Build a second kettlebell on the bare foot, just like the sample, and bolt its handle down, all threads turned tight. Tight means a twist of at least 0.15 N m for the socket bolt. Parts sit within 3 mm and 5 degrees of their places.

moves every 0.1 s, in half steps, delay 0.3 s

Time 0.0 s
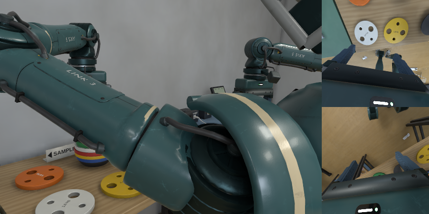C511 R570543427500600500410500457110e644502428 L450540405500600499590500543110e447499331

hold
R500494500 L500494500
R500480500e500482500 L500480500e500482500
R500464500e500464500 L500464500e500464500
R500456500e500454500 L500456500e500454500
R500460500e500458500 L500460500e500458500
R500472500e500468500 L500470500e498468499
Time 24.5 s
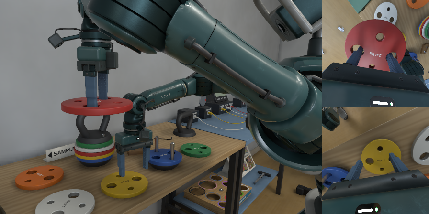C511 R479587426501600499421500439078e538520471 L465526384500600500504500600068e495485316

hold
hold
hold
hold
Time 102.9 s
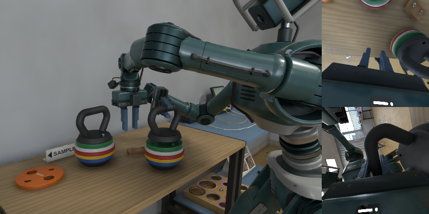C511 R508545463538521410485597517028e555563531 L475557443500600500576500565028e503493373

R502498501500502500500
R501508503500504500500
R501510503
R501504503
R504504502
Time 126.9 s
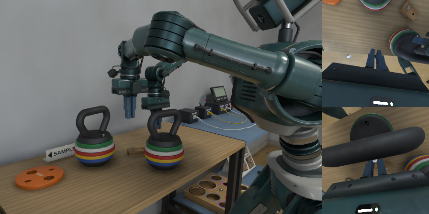C511 R497566479507599493425500434012e537487539 L475547443500600500576500565007e504488374

hold
hold
hold
R507502490
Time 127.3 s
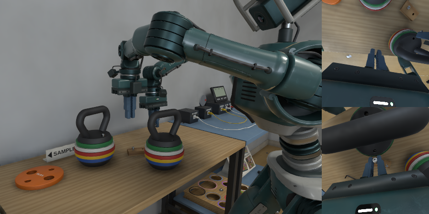C511 R495566483507599492425500434012e538488541 L475547443500600500576500565007e504488374

R514504480
R517508480
R512512486
R507516495
R504516497
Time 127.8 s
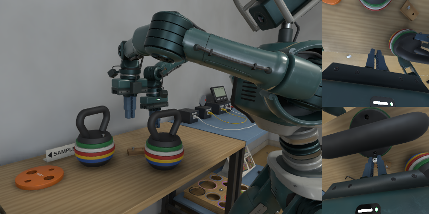C511 R496567481507599493425500434012e538487540 L475547443500600500576500565007e504488374

hold
hold
hold
R499506502
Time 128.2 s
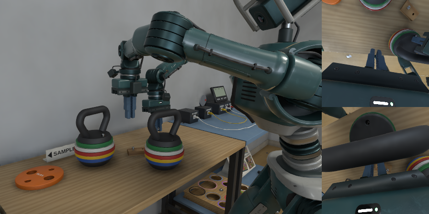C511 R498569479507599493425500434012e537488539 L475547443500600500576500565007e504488374

R499512502
R499516502
R499518502
R499512502
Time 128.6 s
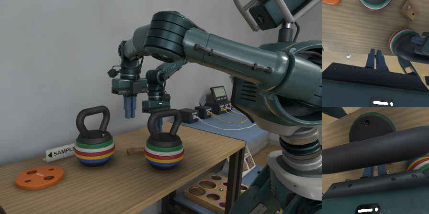C511 R498570479507599492425500434012e537489539 L475547443500600501576500565007e504488374

hold
hold
hold
R500508500498500499514
hold
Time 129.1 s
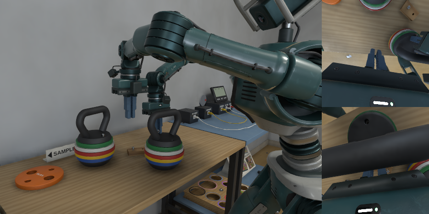C511 R498572479507600493425500434012e536490539 L475547443500600501576500565007e504488374

hold
hold
hold
hold
hold
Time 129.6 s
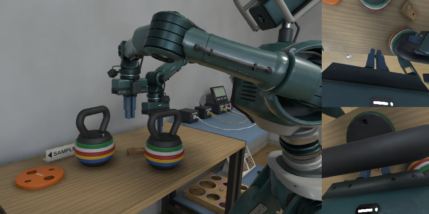C511 R497571478506599492425499434025e536490539 L475547443500600501576500565007e504488374

R502488505e504488500
R497468510
R487462516
R482474522
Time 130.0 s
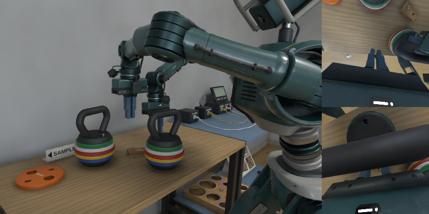C511 R498571479507599492425500434026e536490539 L475547443500600501576500565007e504488374

R485488517
hold
hold
hold
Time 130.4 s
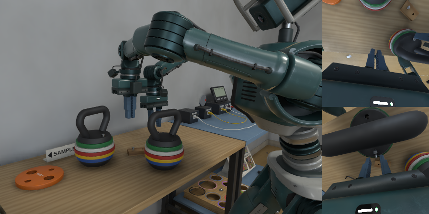C511 R495565483507599492425500434026e539487540 L475547443500600500576500565007e504488374

R505508489502502501500
R513514480502506501500
R517518475500506500500
R514518480500504500500
R508518488
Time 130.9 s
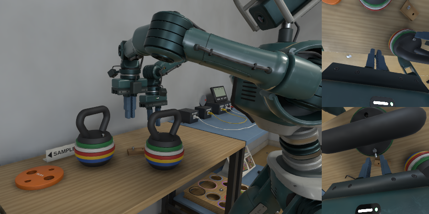C511 R495566482507599492425500434026e538487540 L475547443500600500576500565007e504488374

R503518495500502500500
R501516498
R500516500
hold
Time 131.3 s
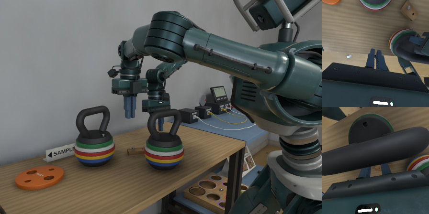C511 R498569478506600492423500437026e536488539 L475547443500600500576500565007e504488374

hold
hold
R500504500498500499474
R500500500
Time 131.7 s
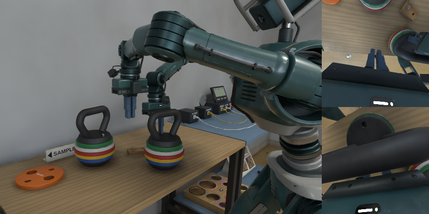C511 R498572478506600493422500437026e536489538 L475547443500600501576500565007e504488374

hold
hold
hold
R496484503 L499490502501476503500
R495470506 L498480504501448503500
